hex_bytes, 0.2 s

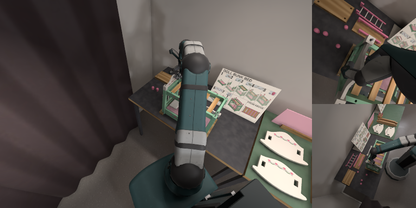R 134 582 711, -48 80 -36, 64 60 48, 0, tips 55 29 100, 19 30 102, 6 35 100. Base. Camera 895, 0 77 64, 100 0 0

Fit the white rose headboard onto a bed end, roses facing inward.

800800800800800800FE78268067E380B82F804800800800800800800
